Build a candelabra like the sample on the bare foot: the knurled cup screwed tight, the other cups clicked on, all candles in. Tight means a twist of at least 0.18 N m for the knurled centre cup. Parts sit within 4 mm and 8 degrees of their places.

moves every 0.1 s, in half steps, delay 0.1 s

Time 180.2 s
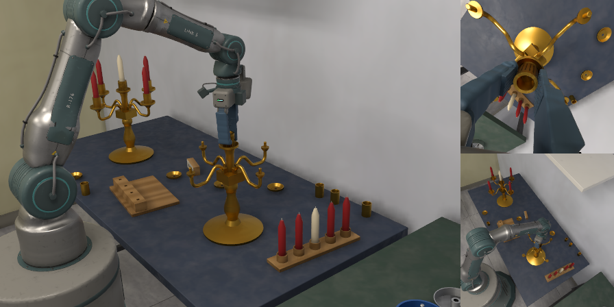C523 R493639609499600500539500592032e422539557

R503496497501534497500
R503496496501534497500
R502496496502534499500
R502496496502534499500
R502496496502532499500
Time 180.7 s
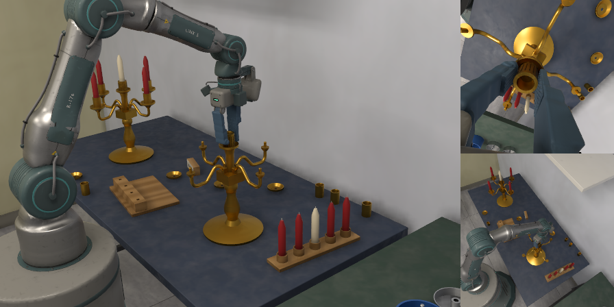C523 R495639608500600500565500576032e422540556

R502496496501532499500
R501496496501534499500
R501496496501534499500
R501496496501534498500
R499496494501532498500
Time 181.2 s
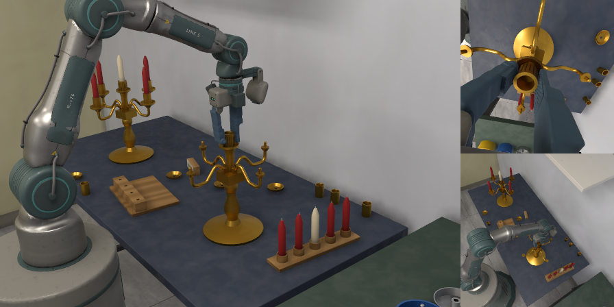C523 R495640607500600500584500554032e423540556

R499496495501532498500
R498496495501534498500
R499496493500534500500
R498496493500534500500
R498496493500534500500
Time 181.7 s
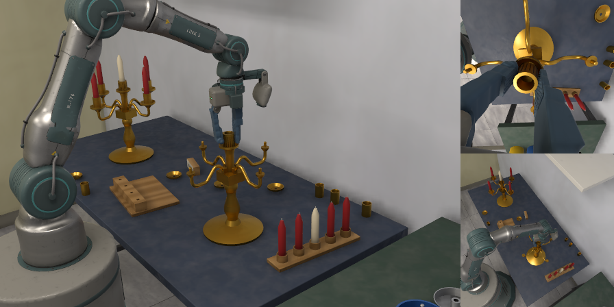C523 R496640606500600500595500530032e423539556

R498496493500534498500
R497496493500534498500
R499496496500526500500
R498498500500492500500
hold
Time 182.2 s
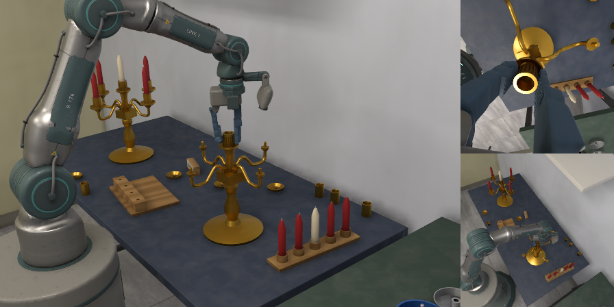C523 R496640605500600500600500503032e423539555

hold
hold
hold
R498498498500508500500
R498498498500518500500
R498498496500526500500
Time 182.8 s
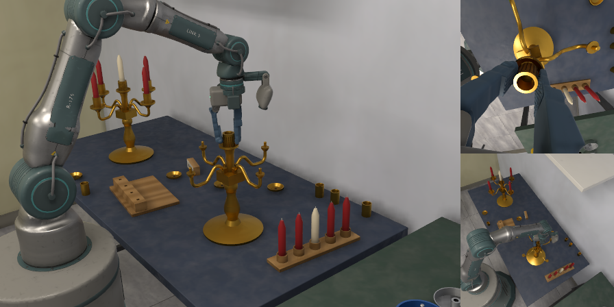C523 R496640605500600500600500507032e423539555

R498498494500526500500
hold
hold
R498498496500502498500
hold
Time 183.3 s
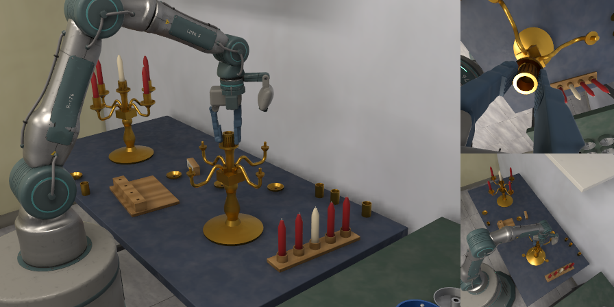C523 R496640605500600500600500494032e423539555

hold
R498498496500506500500
R498498496500510500500
R498498494500512500500
R497498494500512500500
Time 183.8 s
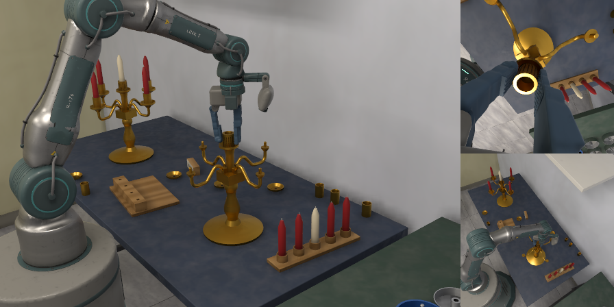C523 R496640605500600500600500490032e423539555

R497498494500510500500
hold
hold
R497498494500504500500
R497498492500510500500
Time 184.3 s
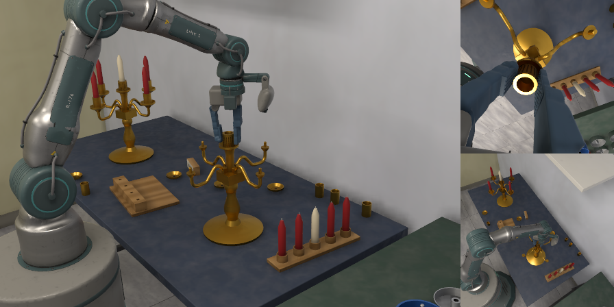C523 R496640605500600500599500484032e423539555

R497498492498512500500
R497498492498512500500
R496498493498508500500
hold
R497498495
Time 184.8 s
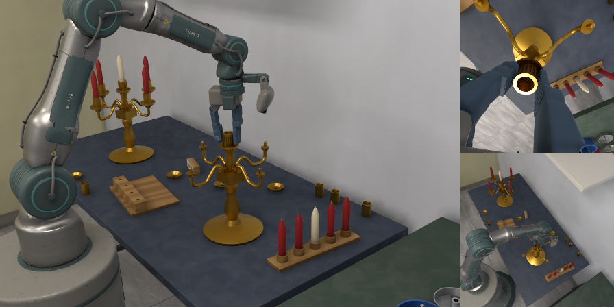C523 R496640605500600500597500477032e422539555

hold
R498498499500500500500
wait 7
R498498499500500500512
hold
hold
hold
hold
hold
R500480498500502502500
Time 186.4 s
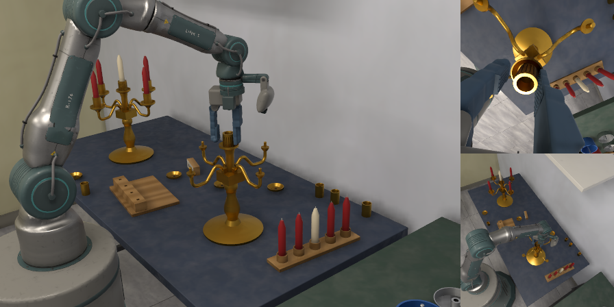C523 R496640605501600500597499476044e422539555

R501460494
R501446494
R500448502
R509454527498492499500
R522464554496484499500
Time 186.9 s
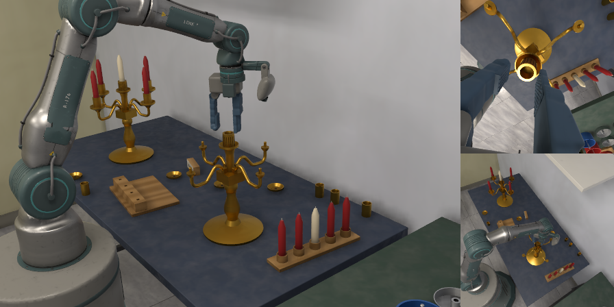C523 R497630605500600500597500476044e421538553

R532490583491468498500
R540518602489454496500
R541540610489444493500
R540552607490440492500
R538560602491436489500
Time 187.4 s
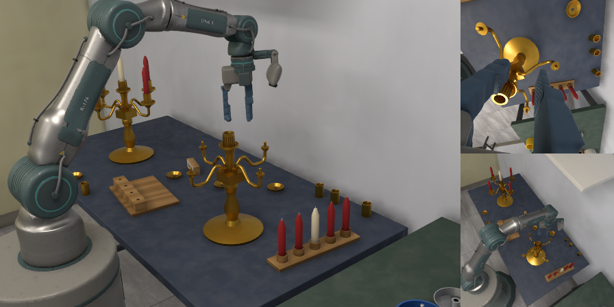C523 R506632628504600493599497511044e431548568

R538568598490432488500
R535576593491432487500
R534582588494432484526
R533588583496430484500
R532592578497430483500
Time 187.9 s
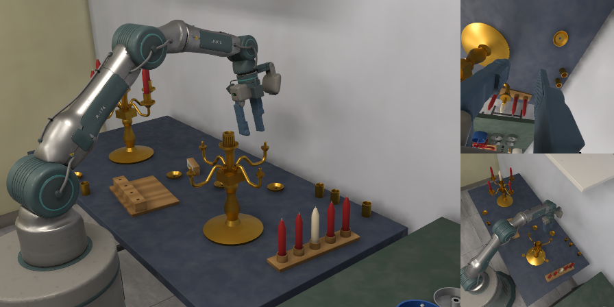C523 R515651652519598491576491565044e440565587

R529600571500432483500
R527604566502436483500
R523604557503440486500
R521600550503448487500
R518588536505458490500
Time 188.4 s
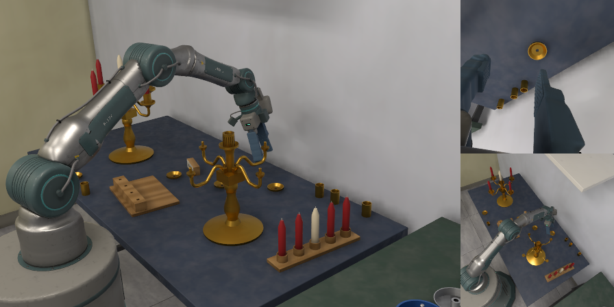C523 R522677669532595504528486595070e443579597

R514574527504468493500
R512556516505480495500
R510542510504490497500
R505522503
hold
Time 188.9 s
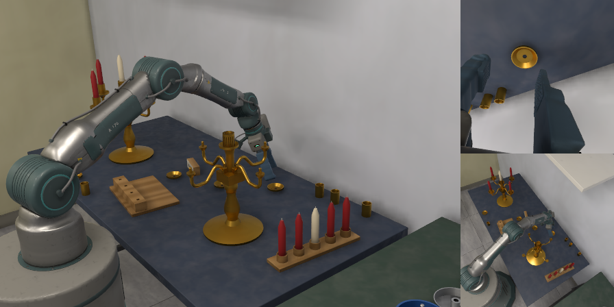C523 R526692675535593513508483598070e447590601

hold
hold
R500498498
hold
hold
hold
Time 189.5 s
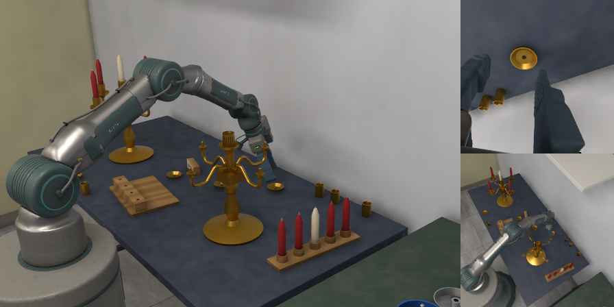C523 R526694675535593514508483598070e447591601

R499496496
hold
R499496496
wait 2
R504516501
R511536507
R517552508
